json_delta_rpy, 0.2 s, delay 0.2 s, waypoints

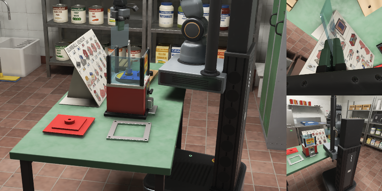R 470 -21 275, 1 0 -100, -94 35 -1, 2. Base. Camera -375 1892 718, 32 -87 -37, -94 -35 2

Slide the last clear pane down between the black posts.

{"arm": {"position": {"x": -72.0, "y": 87.9, "z": 34.8}, "rotation": {"roll": 0.3, "pitch": 0.4, "yaw": -16.1}, "grip": 0.00}, "base": {"forward": 0.1, "left": 0.0, "turn_left": 0.0}}
